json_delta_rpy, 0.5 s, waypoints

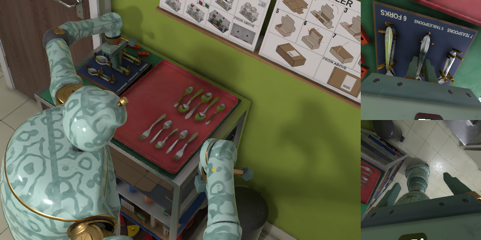R 386 -141 1151, 0 0 -100, 0 -100 0, 110. L 269 715 915, 6 -8 -100, -74 -68 1, 18. Base. Camera 74 -727 2225, 22 62 -75, 96 -26 7

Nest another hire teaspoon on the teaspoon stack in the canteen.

{"right": {"position": {"x": 0.1, "y": -0.2, "z": 0.0}}, "left": {"position": {"x": 1.0, "y": -0.8, "z": 20.1}, "rotation": {"roll": 0.3, "pitch": -0.1, "yaw": -0.5}}}
